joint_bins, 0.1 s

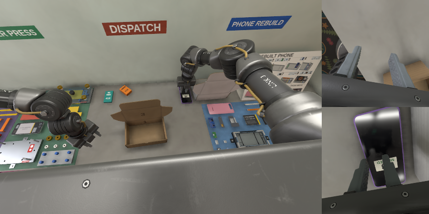R joints 78 10 -122 48 -57 12 -43, 624 -216 41, 0 0 -100, -3 -100 0, 25. L joints 86 47 -123 136 -65 -28 47, 312 304 121, 0 0 -100, 80 -60 0, 50. Torso joints 852. Base. Head -6 60. Camera 117 -8 730, 50 -5 -87, -10 -100 0

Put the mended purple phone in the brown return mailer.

126 127 127 123 130 130 126 59 128 127 128 128 128 128 129 117 128 128 128 128 128 128
